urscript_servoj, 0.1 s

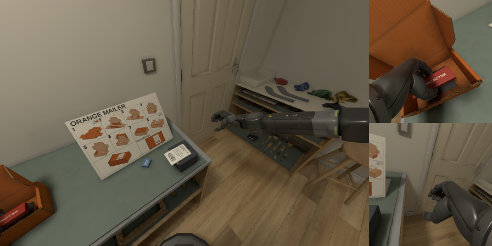R joints 111 44 -134 95 5 -11 131, 601 -164 957, 23 46 -86, 94 12 32, 44, tips 15 17 124, 21 77 126, 4 76 125, -12 77 121, -28 79 109. L joints 97 132 -112 114 60 -40 46, 195 625 875, 11 -10 -99, -68 -74 0, 37, tips 15 -20 124, 21 -71 126, 4 -72 125, -13 -72 122, -27 -68 109. Torso joints 296. Base. Head 0 38. Camera 95 1 1396, 76 0 -65, 0 -100 0
servoj([1.9337, 0.7722, -2.3453, 1.6660, 0.0946, -0.1880, 2.2849]) # right
rq_move(138) # right
set_thumb([0.015, 0.017, 0.124]) # right
set_index([0.021, 0.077, 0.126]) # right
set_middle([0.004, 0.076, 0.125]) # right
set_ring([-0.012, 0.077, 0.121]) # right
set_little([-0.028, 0.079, 0.109]) # right
servoj([1.6913, 2.2971, -1.9547, 1.9903, 1.0396, -0.7041, 0.8040]) # left
rq_move(157) # left
set_thumb([0.015, -0.020, 0.124]) # left
set_index([0.021, -0.071, 0.126]) # left
set_middle([0.004, -0.072, 0.125]) # left
set_ring([-0.013, -0.072, 0.122]) # left
set_little([-0.027, -0.068, 0.109]) # left
set_torso([0.296])
set_base([0.000, 0.000, 0.0000])
set_head([-0.0015, 0.6637])

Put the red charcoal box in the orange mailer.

servoj([1.7296, 2.2638, -2.0565, 1.9406, 0.9670, -0.6443, 0.8457]) # left
rq_move(197) # left
set_thumb([0.014, -0.033, 0.122]) # left
set_index([0.021, -0.065, 0.124]) # left
set_middle([0.005, -0.067, 0.124]) # left
set_ring([-0.012, -0.071, 0.121]) # left
set_head([-0.0028, 0.6633])
